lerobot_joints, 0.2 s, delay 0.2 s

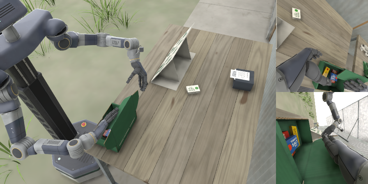R joints 48 35 -64 82 100 -58 -119, 549 -54 956, 65 48 -58, -30 87 39, 30, tips 55 104 74, 27 143 97, 5 154 102, -18 145 97, -41 123 86. L joints 63 62 -69 87 85 -72 75, 545 206 1033, 0 -90 -43, -69 -31 65, 92, tips 15 7 124, 21 -100 125, 4 -101 125, -12 -101 122, -27 -97 106. Torso joints 617. Base. Camera 968 -483 1922, -34 55 -76, 90 43 -9
{"right_j1.pos": 48.3, "right_j2.pos": 34.6, "right_j3.pos": -63.7, "right_j4.pos": 82.3, "right_j5.pos": 99.6, "right_j6.pos": -57.6, "right_j7.pos": -118.7, "right_grip.pos": 31, "right_thumb_x.pos": 55.1, "right_thumb_y.pos": 103.7, "right_thumb_z.pos": 73.9, "right_index_x.pos": 27.0, "right_index_y.pos": 143.1, "right_index_z.pos": 96.7, "right_middle_x.pos": 5.2, "right_middle_y.pos": 153.5, "right_middle_z.pos": 102.0, "right_ring_x.pos": -17.8, "right_ring_y.pos": 145.4, "right_ring_z.pos": 96.6, "right_little_x.pos": -40.6, "right_little_y.pos": 122.5, "right_little_z.pos": 85.8, "left_j1.pos": 62.5, "left_j2.pos": 62.2, "left_j3.pos": -69.2, "left_j4.pos": 87.1, "left_j5.pos": 85.5, "left_j6.pos": -72.3, "left_j7.pos": 74.9, "left_grip.pos": 96, "left_thumb_x.pos": 14.6, "left_thumb_y.pos": 6.9, "left_thumb_z.pos": 124.0, "left_index_x.pos": 21.2, "left_index_y.pos": -100.4, "left_index_z.pos": 125.4, "left_middle_x.pos": 3.9, "left_middle_y.pos": -100.6, "left_middle_z.pos": 125.3, "left_ring_x.pos": -12.5, "left_ring_y.pos": -101.0, "left_ring_z.pos": 121.8, "left_little_x.pos": -27.3, "left_little_y.pos": -97.1, "left_little_z.pos": 106.0, "t1.pos": 616.7, "forward.pos": 0.0, "left.pos": 0.0, "turn_left.pos": 0.0}

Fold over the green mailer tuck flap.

{"right_j1.pos": 47.8, "right_j2.pos": 34.8, "right_j3.pos": -63.7, "right_j4.pos": 81.6, "right_j5.pos": 99.3, "right_j6.pos": -57.0, "right_j7.pos": -119.0, "right_grip.pos": 29, "right_thumb_x.pos": 55.9, "right_thumb_y.pos": 103.6, "right_thumb_z.pos": 74.0, "right_index_x.pos": 26.8, "right_index_y.pos": 142.9, "right_index_z.pos": 96.8, "right_middle_x.pos": 7.3, "right_middle_y.pos": 149.3, "right_middle_z.pos": 106.6, "right_ring_x.pos": -17.9, "right_ring_y.pos": 145.0, "right_ring_z.pos": 97.0, "right_little_x.pos": -39.6, "right_little_y.pos": 123.5, "right_little_z.pos": 83.8, "left_j1.pos": 62.3, "left_j2.pos": 62.4, "left_j3.pos": -69.1, "left_j4.pos": 86.7, "left_j5.pos": 85.7, "left_j6.pos": -72.5, "left_j7.pos": 75.1, "left_grip.pos": 97, "left_thumb_x.pos": 14.6, "left_thumb_y.pos": 7.7, "left_thumb_z.pos": 124.0, "left_index_x.pos": 21.2, "left_index_y.pos": -100.3, "left_index_z.pos": 125.4, "left_middle_x.pos": 3.9, "left_middle_y.pos": -100.8, "left_middle_z.pos": 125.3, "left_ring_x.pos": -12.5, "left_ring_y.pos": -100.9, "left_ring_z.pos": 121.8, "left_little_x.pos": -28.1, "left_little_y.pos": -100.5, "left_little_z.pos": 104.1, "t1.pos": 616.5, "forward.pos": 0.1, "left.pos": -0.1, "turn_left.pos": 0.0}
